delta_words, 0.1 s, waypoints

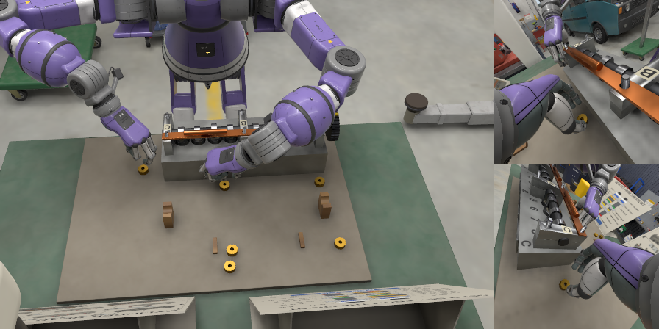R -255 922 825, -1 100 1, 82 1 -57, 35, tips 15 22 124, 23 71 125, 6 72 125, -10 40 66. L -44 938 774, 2 97 22, 100 0 -9, 35, tips 15 -22 124, 24 -72 125, 6 -72 125, -10 -40 66. Base. Camera 1001, 1 76 65, 100 -1 0

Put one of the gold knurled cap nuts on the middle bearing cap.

R down 16 ccw 1 open 1t500500500i500499500m500500500r500500499 L right 1 tipaway 0 close 1t500500500i500500500m500500500r500500499 B501499500
